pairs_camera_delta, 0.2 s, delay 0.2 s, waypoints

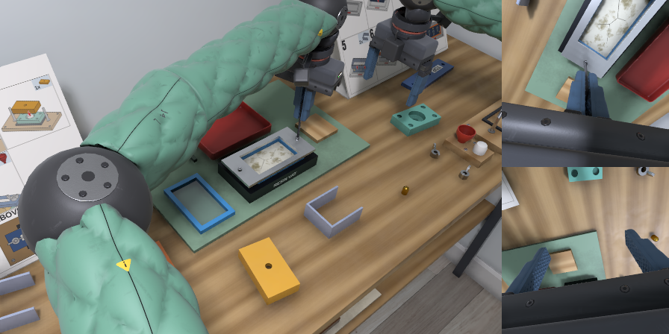R 281 -164 943, -6 71 70, 63 57 -52, 100. L 98 -105 893, -6 71 70, -86 -39 32, 4. Base. Camera 667, 6 -71 -70

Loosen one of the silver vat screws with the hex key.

R: position x=-1 y=+0 z=+0 | L: position x=-1 y=+3 z=+2 rotation rx=+1.6 ry=-19.9 rz=-19.7 grip=-4 | base forward=+0 left=+0 turn_left=+0.1
